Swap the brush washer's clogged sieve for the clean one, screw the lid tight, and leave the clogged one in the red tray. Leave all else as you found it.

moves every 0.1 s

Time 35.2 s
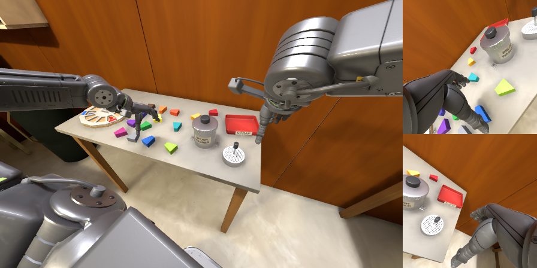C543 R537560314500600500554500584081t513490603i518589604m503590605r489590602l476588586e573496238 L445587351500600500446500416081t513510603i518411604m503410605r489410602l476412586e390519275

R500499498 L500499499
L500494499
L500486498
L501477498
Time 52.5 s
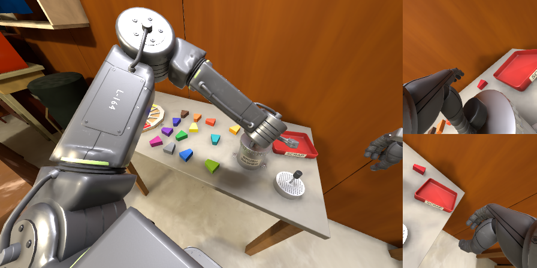C543 R609575300500600500554500584032t513517604i518561605m503562605r490562602l477564592e613526206 L552587340513594533464535414081t494529587i517390590m503390591r489389588l475396571e472517323

L550504518t510504500
L538504544t515503502
L518505558t510502501
L489502556t510502500
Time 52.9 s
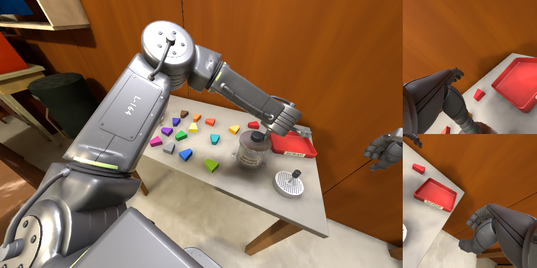C543 R608576300500600500554500584032t513517604i518561605m503562605r490562602l477564592e612526207 L563586350512594533464535413081t505531589i517390590m503390591r489389588l474396571e479521323

L469498546t509501500e464515519
L465488531t507501500e460508515
L471480517e465500508
L481480506t500500499
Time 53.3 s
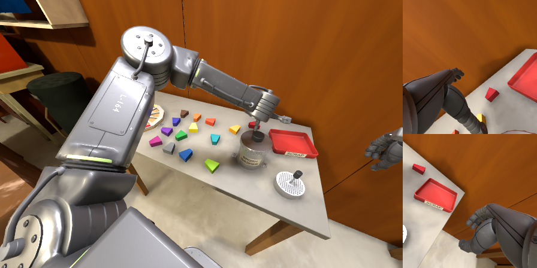C543 R608575300500600500554500584032t513517604i518561605m503562605r490562602l477564592e612526206 L554583361513593534464536414081t515532589i517390590m503390591r489389588l474395571e468523326

L490486500t498499500
hold
L498498500
Lt499500500
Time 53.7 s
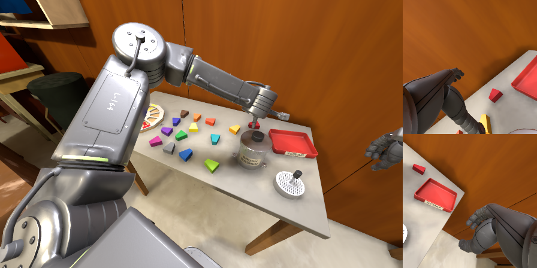C543 R608575300500600500554500584032t513517604i518561605m503562605r490562602l477564592e612526206 L552580362514593535464537414081t513531589i517390590m503390591r489389588l474395570e465522327

hold
hold
L497498493498510501500t500497502i500503502m500502502r500502502l501503504
L496498487496522502500t500492507i500508507m500508507r500508507l502507508
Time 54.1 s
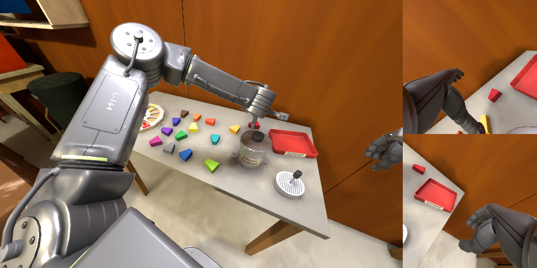C543 R608575300500600500554500584032t513517604i518561605m503562605r490562602l477564592e612526206 L552580361515593533460536416081t513530590i517391591m503391592r489390589l475397572e464522327

L493498480493536505500t500489509i500511509m500512509r500511509l502511511e461499503
L491498474491546507500t500490507i500511508m500512508r500512509l501511510e455504504
L490496468491552509500t500494504i500513508m500513508r500513508l500511508e458506503
L491495465491554509500t500496502i500513507m500512506r500513506l500509506e466509503
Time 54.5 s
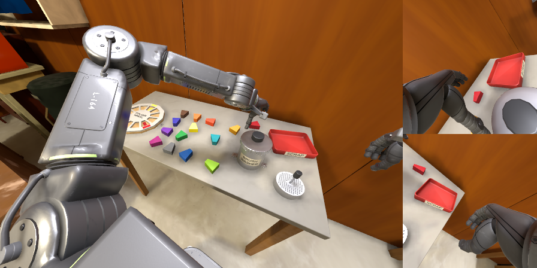C543 R608575300500600500554500584032t513517604i518561605m503562605r490562602l477564592e613526206 L549580352517597515421523443081t513519598i517405601m503405603r490405600l476411585e452523328

L492494464493555510500t500496502i500512505m500511504r500513504l500510506
L494493464495555510500t500495503i500512503m500512502r500511502
L494496463497556510500t500493503i500509501m500511500r500511500l501506503
L494500464498556511500t500493503i500510500m500512500r500512500l501506503
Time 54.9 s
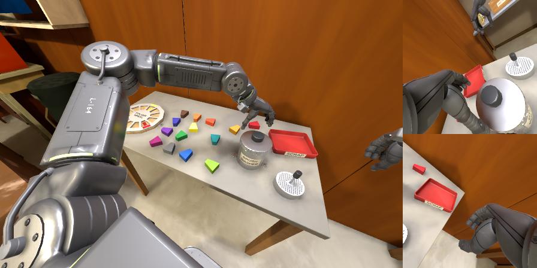C543 R608576300500600500554500584032t513517604i518561605m503562605r490562602l477564592e613526206 L547579340509600502400509498080t513512602i517420605m503420605r490420602l477419589e446529330

L495508471499551510500t500491503i500511500m500511500r500511500l501509503e518528511
L497514480500542508500t500491502i500505500m500505500r500505500l500504501
L498515488500528505500t500492501i500505500m500504500r500503500l500504501
L499512494t500492500
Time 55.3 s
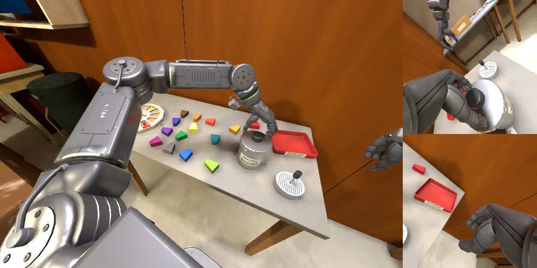C543 R608576300500600500554500584032t513517604i518561605m503562605r490562602l477564592e612526206 L546583334501600500409501541062t513502604i517428605m503428605r490428602l478429593e451537333

L499508497t500489500
Lt500488501i500506500m500504500l499498499
Lt500497500i501500500m500501500l499497499
Lt500497500i500501500
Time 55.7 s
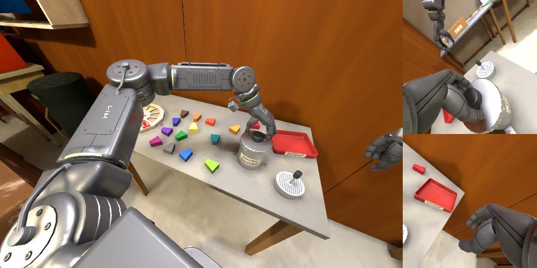C543 R608575300500600500554500584032t513517604i518561605m503562605r490562602l477564592e612526206 L546585333500600500410500543049t513493605i518432605m503431605r490428602l478430593e452539334

Lt499500500i500497500
L499499499m500499500
L499499499501499500500t500495500i500506500m500506500r500506500l499500499
L499499499501498500500t500490500i500512500m500512500r500511500l499505499
L499499499501497500500t500489500i500512500m500512500r500512500l499506499
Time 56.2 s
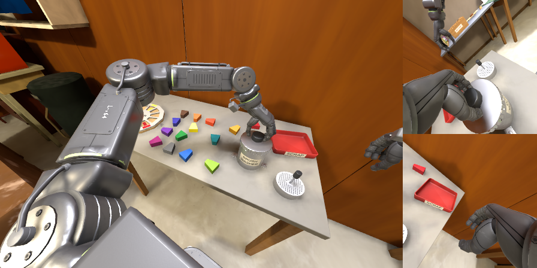C543 R608576300500600500554500584032t513517604i518561605m503562605r490562602l477564592e612526206 L546585333500600500409500542039t513487605i518435606m503435606r490436602l477434594e452538334

L499499499500497500500i500501500m500501500r500505500
L498500500500497500500t501493499i500504499m500502499r500502500l500503499
L498500500500496500500t502476493i499513497m500506497
L498500500500494500500t504463484i499523494m500513496
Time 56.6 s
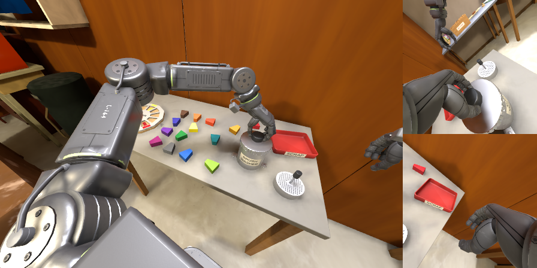C543 R608576300500600500554500584032t513517604i518561605m503562605r490562602l477564592e612526206 L546585333500600500408500539034t512482604i518436605m503435605r490440602l477438592e452538334

L499499500500491500500t505462483i499524493m501514496
L500499500500483500500t505461481i499528491m501518495r500502500l500502500
L500499500500470500500m501519494r500505500l500505500e494476492
L500499499500455500500
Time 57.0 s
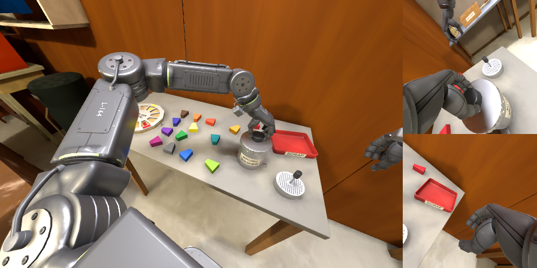C543 R608576300500600500554500584032t513517604i518561605m503562605r490562602l477564592e613526206 L546585333499600500402499517033t512481604i518436605m504435606r490442602l477441592e450535333

L500499499500442500500
L500499499500435500500r500506498e516446474
L500499500500430500500t505467486i499524493m500516495e528454475
L500499500500428499500t504472490i499521495m500515496r500504499
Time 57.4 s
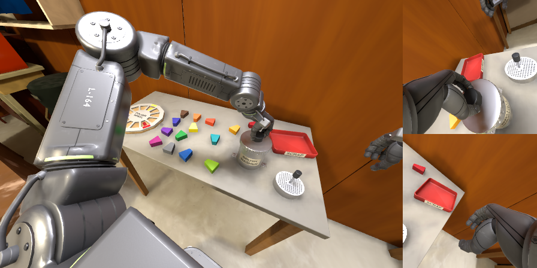C543 R608576300500600500554500584032t513517604i518561605m503562605r490562602l477564592e612526206 L546584333498600499410498457033t512481604i519437605m503435605r489444602l477443592e453518326

L500499501501426499500t505469488i498523494m500516496
L500499501502427499500t504465485i498524493e557477475
L500500500502430500500t503464484
L499500500501437500500t501466486r501500500e557488472
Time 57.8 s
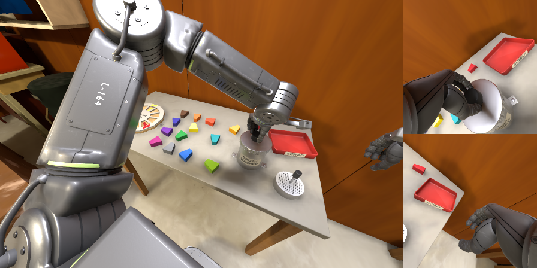C543 R608576300500600500554500584032t513517604i518561605m503562605r490562602l477564592e612526206 L547584334500600499478499402032t515482604i519437606m503436606r489446602l477443592e469510318

L499500500501447500500t501467487i498523494m501514496
L499498500501460500500t501468488i498522494
L498496500t501469488i498521494m501513496
L498495499500489500500t501470489i498520494
